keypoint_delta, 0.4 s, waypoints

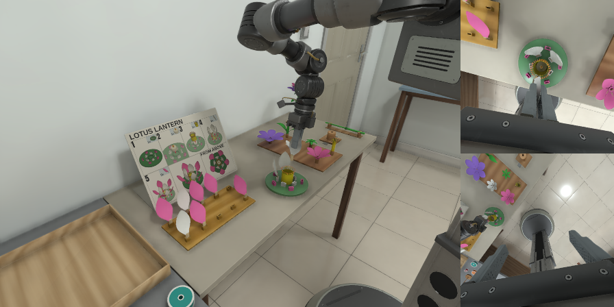R 594 9 928, 0 100 0, 99 0 16, 110. L 239 446 868, -12 99 -9, 69 15 71, 5. Base. Camera 623, 0 49 87, 100 0 0

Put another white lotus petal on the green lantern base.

R500500500 L541553523486498493485498512 B500500500
